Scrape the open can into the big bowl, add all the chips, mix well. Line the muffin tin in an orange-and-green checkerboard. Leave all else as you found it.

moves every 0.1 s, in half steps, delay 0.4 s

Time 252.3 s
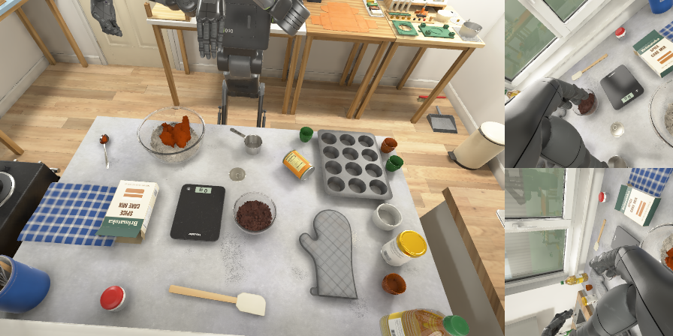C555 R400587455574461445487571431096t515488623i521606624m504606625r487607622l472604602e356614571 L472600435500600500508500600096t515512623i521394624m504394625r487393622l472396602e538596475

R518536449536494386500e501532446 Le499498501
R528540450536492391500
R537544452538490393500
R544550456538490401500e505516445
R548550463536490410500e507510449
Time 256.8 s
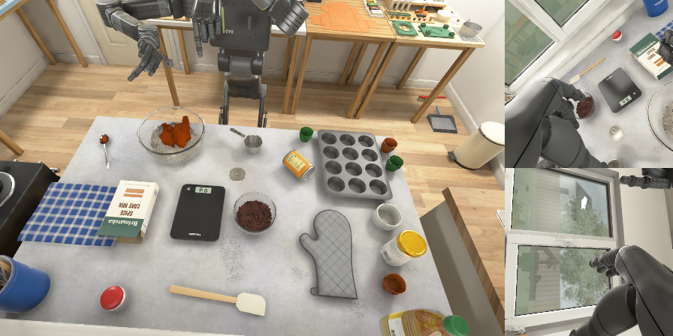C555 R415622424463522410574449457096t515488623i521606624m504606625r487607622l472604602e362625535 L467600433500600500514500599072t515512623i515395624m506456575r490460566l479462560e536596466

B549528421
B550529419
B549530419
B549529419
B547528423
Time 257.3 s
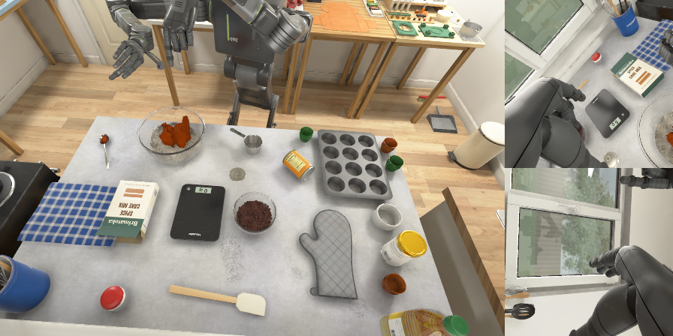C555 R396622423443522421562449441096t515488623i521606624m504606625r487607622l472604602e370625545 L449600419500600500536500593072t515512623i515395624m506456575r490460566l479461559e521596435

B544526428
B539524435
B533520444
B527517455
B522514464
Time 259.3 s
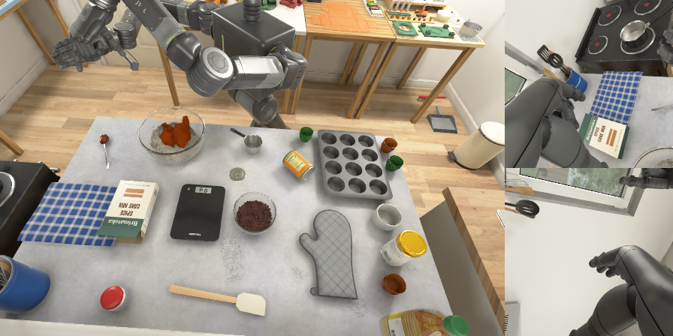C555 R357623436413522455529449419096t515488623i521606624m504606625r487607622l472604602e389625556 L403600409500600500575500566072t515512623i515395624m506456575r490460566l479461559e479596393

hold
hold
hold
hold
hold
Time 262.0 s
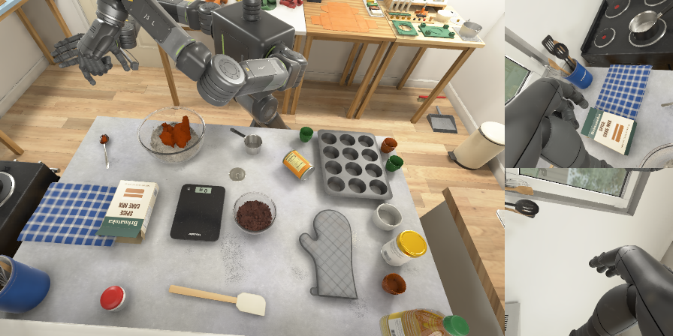C555 R357623436413522455529449419096t515488623i521606624m504606625r487607622l472604602e389625556 L410609396500600500570500571052t515502624i515413622m506456575r490460566l479461559e493597378

L557560413501488499500t500493495i500501499
L558560409501488499500i501506498m500500498r500500499l500500499
L560560411500486500500t500500499i500502500m500500499r500500499l500501500
L558560412500486500500t501499498r500500501
L558560412500488500500m500500501r500500501l500500501
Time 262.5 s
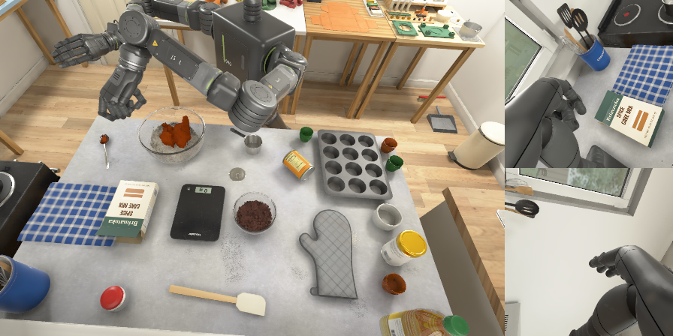C555 R357623437413522455529449419096t515488623i521606624m504606625r487607622l472604602e389626556 L423625374499600500563500578027t516483608i516426608m506456575r490460566l479461559e511606366

L557560413500488500500t500498499i500501500
L557560413500488500500t500492498i501508497m500500499r500500498l500499498
L557560413499488501500t500499500i500499500m500500501r500500499l501500500
L555560412499486501500t501500500m500500501
L557560413499486499500t500502501m500500501r500500501
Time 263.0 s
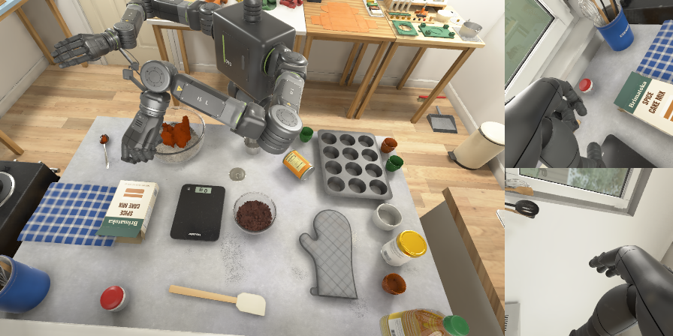C555 R357623436413522455529449419096t515488623i521606624m504606625r487607622l472604602e389625556 L437640352500600501554500584023t517481607i517428608m506456574r490460566l478461560e527617360

L556560415499488499500i500499500
L557562413500488500500
L554560414499488501500e534518502
L556558415499486501500e528512502
L556558415499486501500
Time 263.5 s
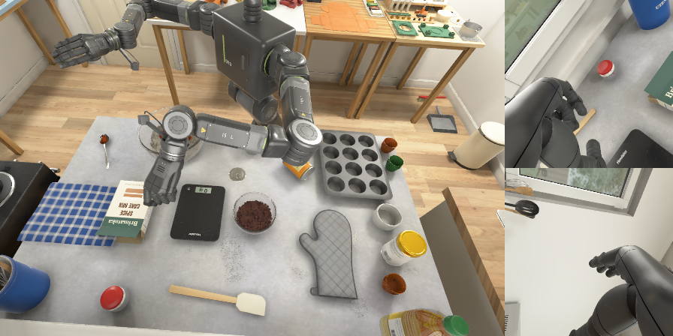C555 R357623436413522455529449419096t515488623i521606624m504606625r487607622l472604602e389625556 L450656330500600500544500590021t517478606i517428608m506456575r490460566l479461560e540625359

L556562415500488500500
L555560412500488500500
L554558414500488500500
L554558416497488500500
L554560416497488500500
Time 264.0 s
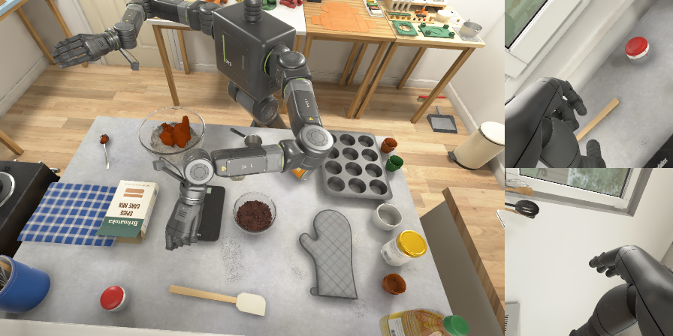C555 R357623436413522455529449419096t515488623i521606624m504606625r487607622l472604602e389625556 L464671308500600500534500594021t517478607i517428607m506456575r490460566l479461560e547630360

L556560415497486500500
L551556419500486500500
L532536448
L512512481
hold
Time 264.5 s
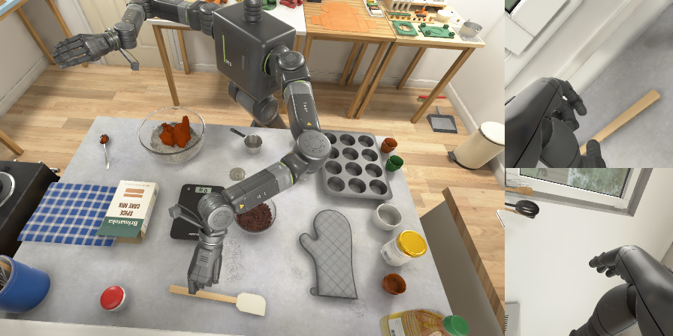C555 R357623436413522455529449419096t515488623i521606624m504606625r487607622l472604602e389625556 L477687286500600500524500597021t517478607i517428607m506456575r490460566l479461560e544635360

L499494504497500500500
hold
L500498503
hold
L502516507500498500500e500500500
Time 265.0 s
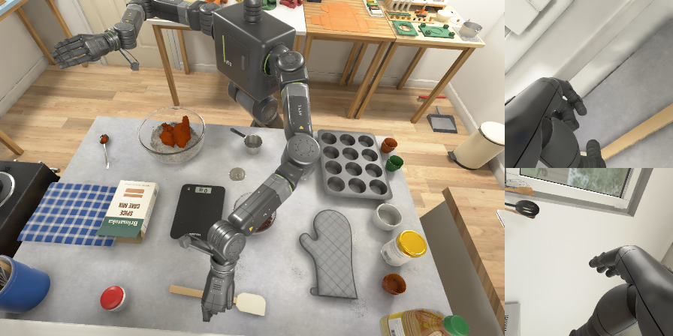C555 R357623436413522455529449419096t515488623i521606624m504606625r487607622l472604602e389625556 L483693277500600501520499598021t517478607i517428607m506456575r490460566l479461560e540637360

L503550514500496500500e504512504
L503578517
L503592514500498500500
L502576507
L502556504
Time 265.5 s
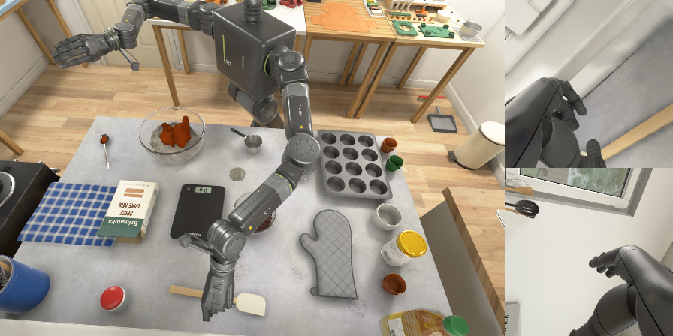C555 R357623436413522456529449419096t515488623i521606624m504606625r487607622l472604602e389625556 L483696278500600500519500598021t517478607i517428607m506456575r490460566l479461560e541638360

L500532503
L500522503
L501514501
hold
hold
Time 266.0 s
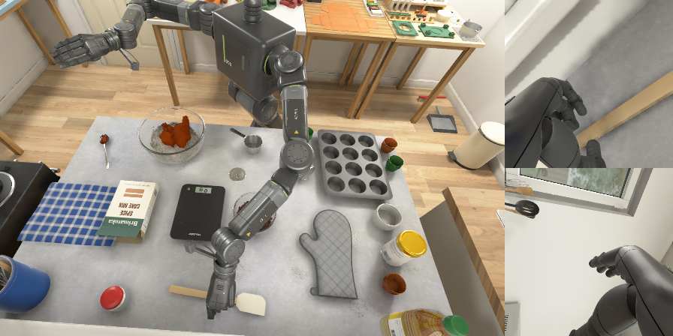C555 R357623436413522456529449419096t515488623i521606624m504606625r487607622l472604602e389625556 L483714280500600500517500598021t517478607i517428607m506456575r490460566l479461560e538646362

hold
hold
L500504503i499499501
L500506503
L500508503
hold
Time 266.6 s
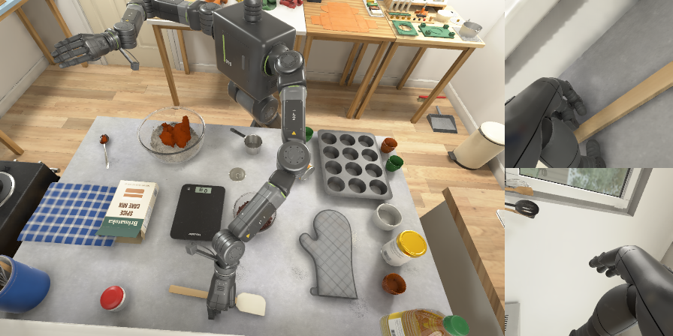C555 R357623436413522455529449419096t515488623i521606624m504606625r487607622l472604602e389625556 L483716280500600500517500598021t516478606i517428607m506456575r490460566l479461560e537647362

Lt501500500i500499502
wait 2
Lt501495500i500504501
hold
Li500504501
Li500504501
Li500504501
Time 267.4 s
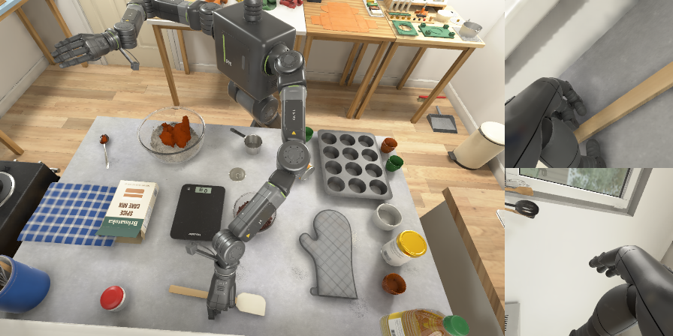C555 R357623436413522455529449419096t515488623i521606624m504606625r487607622l472604602e389626556 L483716279499600499517501599020t517477606i517429607m506456575r490460566l479461560e537647362

Lt500498501i500504501
Lt500497501i500504501
Lt500496501i500504501
Li501504501
Lt501496500i501504501
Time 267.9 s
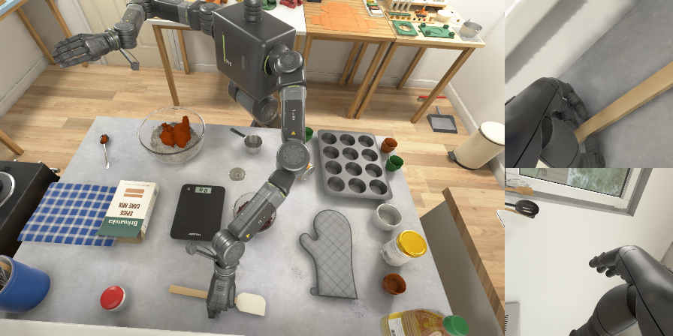C555 R357623436413522455529449419096t515488623i521606624m504606625r487607622l472604602e389625556 L483716279500600499517501598013t517473606i518435607m506457574r490460566l479461560e537647362

Li501504501
Lt501500500i499500500
L503508503t500498498i500504498m500500499r500500499l500500499
Lt501493496i501507496m500500497r500500497l500500497
Lt501490496i502510496
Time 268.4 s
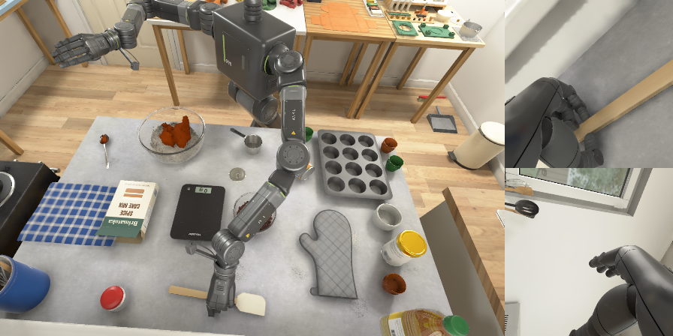C555 R357623436413522455529449419096t515488623i521606624m504606625r487607622l472604602e389625556 L483716279499600499517501599006t517469607i519439608m506457574r490460566l479461560e537647362

Lm500500497r500500497l501500497
Lt501490496i502511496m500500497r500500497l501499497
Lm500500497r500500497
Lm500500497r500500497l500500498
Li501511495m500500497r500500497l500500498
hold
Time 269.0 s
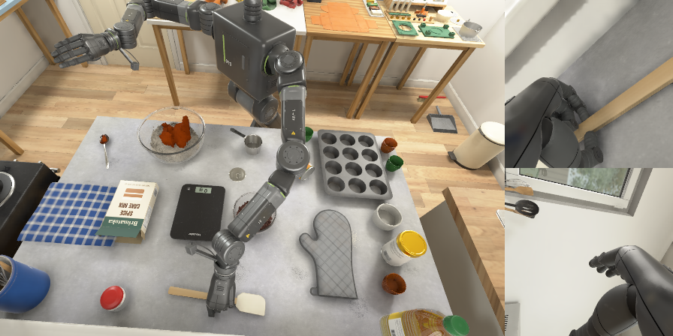C555 R357623436413522455529449419096t515488623i521606624m504606625r487607622l472604602e389625556 L483717279499600499517501598005t518468606i519439607m506456571r490460563l479461556e537647362

Lm500500497r500499498l500499498
Rt517509502i501507497m500503500r500501500
Rt548539497i502520490m500516497r499508497l499502499
Rt559569479i504529482m500529491r498521491l496506496 Lt501490495m500499498r499499499l500499499
Rt537587459i505531476m500537482r497525486l492512490
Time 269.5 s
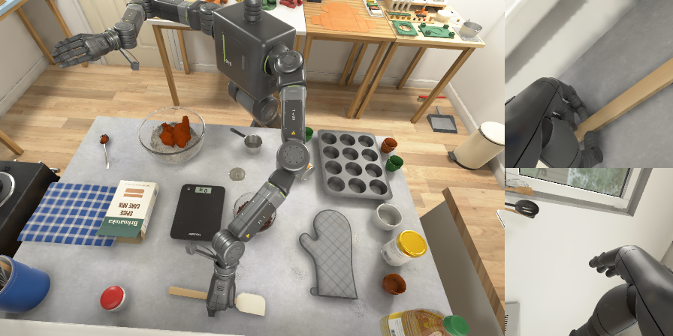C555 R357623436413522455529449419096t515488623i521606624m504606625r487607622l472604602e389625556 L483716279500600499517501598005t517468606i518439607m506456566r490460558l479460553e537647362

Rt498578456i504519482m500529481r496526482l491514488
Rt481549471l492513487 Lr500499499
Rt483521488i500501499r499506495l496505494
Rt490507497i499492508m501498501r500499501l498502498
Rt499500500i498470516m501480513r501488508l500497502
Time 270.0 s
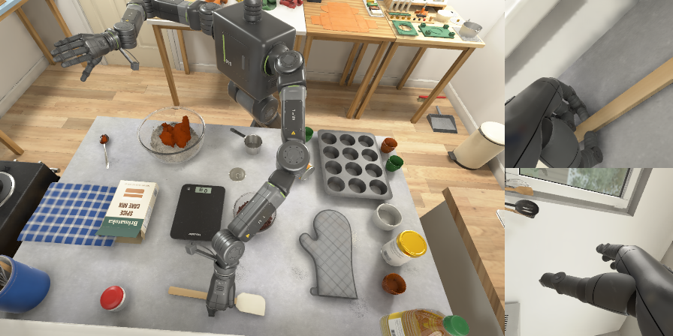C555 R357623436413522455529449419058t580568596i526638603m504643612r485630611l466612597e389625556 L483716279499600499518501598006t517468606i518439607m506455563r490459557l478459551e537647362

Rt502497502i497450510m501454515r502467513l502484508
Rt502496504i497451497m500443505r503450506l505465508
Rt505496502m500457494r503454495l506457498
Rm500479493r501474493l504471493
Rt503498501i500497498m500493496
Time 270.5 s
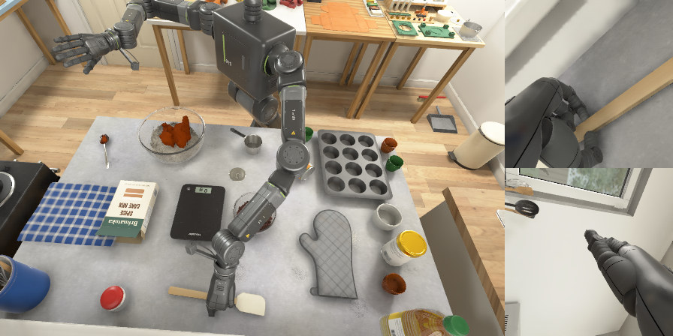C555 R357623436413522455529449419014t559601576i525621612m505638613r484633608l461617592e389625556 L483716279499600499518501598006t517468606i518439607m506455563r490458556l478459551e537647362

Rr500496498l501496497
Rt507494499i500494503m499494504r500494503l497495503
Rt506496496i501494503m499494504r499494503l498495503
Rt506496496i501494503m499494503r499494503l498495503
Rt507494497i500494503m500493503r499494503l498494502
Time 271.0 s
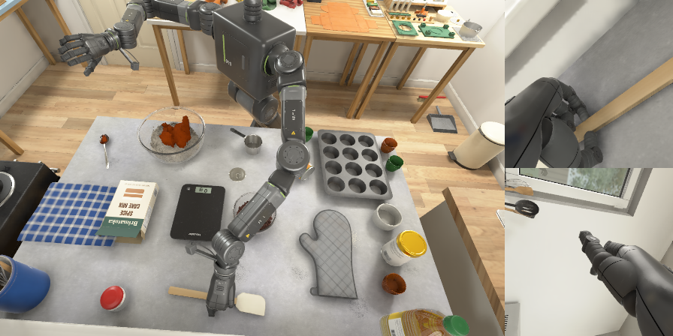C555 R357623436413522455529449419000t565596579i523581605m505585611r486580608l468571593e389625556 L483716279499600499518501598006t517468606i518439607m506455563r490458556l478459551e537647362

Rt510491498i500494503m500493503r500494503l499494502
Rt511490499i499494502m500493503r501494503l500495502
Rt513488498i499494502m500493502r501494502l501495502
Rt513487498i499494502m500493502r501494502l502495502
Rt513487497i500494502m500492501r501493501l502495502
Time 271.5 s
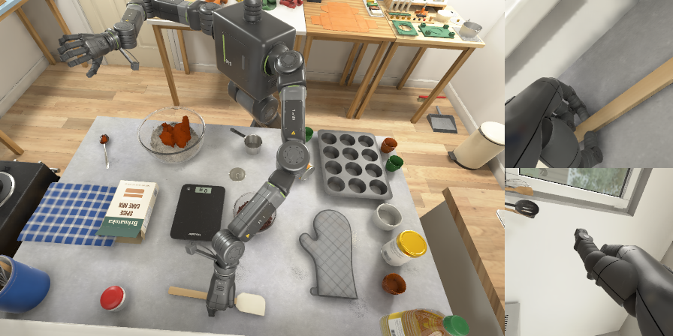C555 R357623436413522455529449419000t573589575i523573610m504576617r485571612l465563597e389625556 L483716279499600499518501598006t517468606i518439607m506455563r490458556l478459551e537647362

Rt512486497i500493502m500491499r501492500l502495501
Rt511486496i499493501m501490498r501491499l502495501
Rt510486496i499493501m501490497r501491498l502495501
Rt509486496i499493501m501490497r501491497l502495501
Rt507488496i499493500m500490496r501491496l502494499
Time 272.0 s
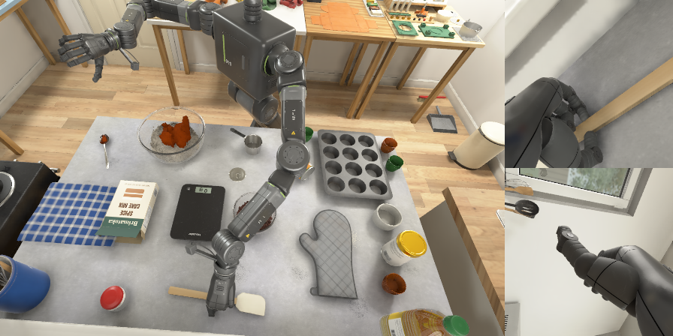C555 R357623436413522455529449419000t593571572i523563614m504564620r487561615l467555601e389625556 L483716279499600499518501598006t517468606i518439607m506455563r490458556l478459551e537647362

Ri499493500m500490496r501491496l503493498
Ri499493500m500492496r501492496l502494498
R500500500i500493500r501495498
Ri500493499
Ri499493498
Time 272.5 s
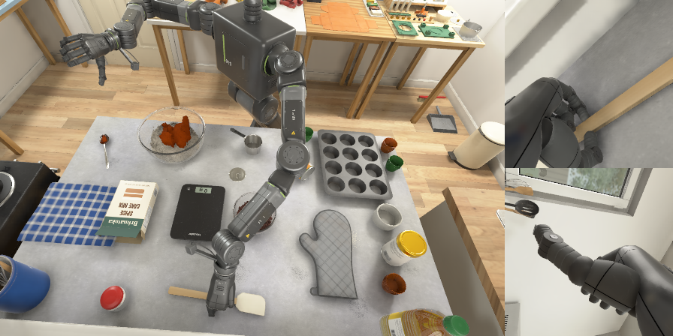C555 R357623436413522455529449419000t607550566i521552615m504548615r488547611l470547601e389625556 L483716279499600499518501598006t517468606i518439607m506455563r490458556l478459551e537647362

hold
hold
R529488469493496502500 L503500503
R556480438486490503500 L503490503
R575476414482488502500 L504480501t500490495i503512494r500499499
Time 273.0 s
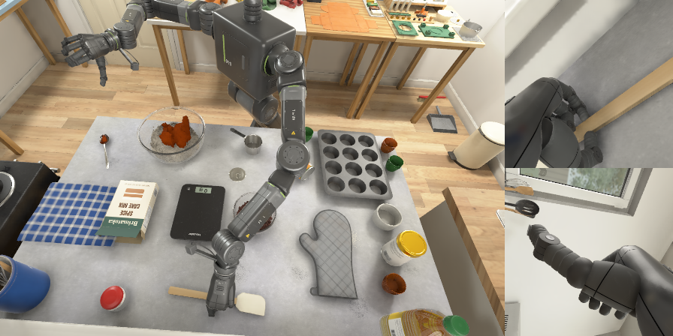C555 R357623436413522455529449419000t608548565i520540613m505542612r489540609l472542600e389626556 L483716279499600499518501598006t517468606i518439607m506455563r490458556l478459551e537647362

R574476416480488503500e478518413 L503466500
R574474419479488502500e483518404 L500440503
R571474422480488503500e489520404 L497414509501502501500
R571474422480488503500e494522398 L484400526502506504500
R570476423480488503500 L469408545504512507500
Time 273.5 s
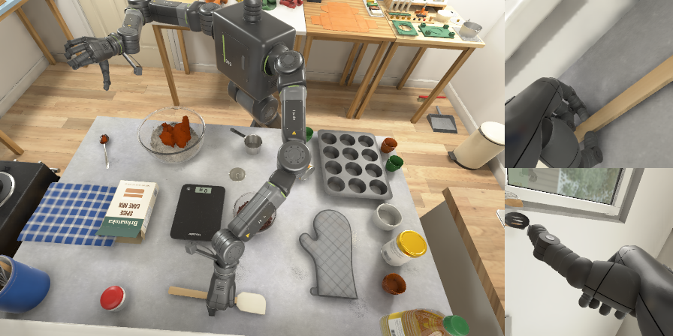C555 R367619424416517449534443425000t608548565i520537612m505543612r490540609l472542600e385629542 L483715280500600500517500598005t517468606i520440608m506455563r490458556l478459551e538645362

R571476422480488503500 L454420564506520508500
R570476420482488502500e514526398 L446428572509524511500e524472498
R570476420480488503500e520524400 L439434580510526512500
R568476422480488503500e525520403 L437434581510524512500
R570476420480488503500e534520400 L437436584509526511500
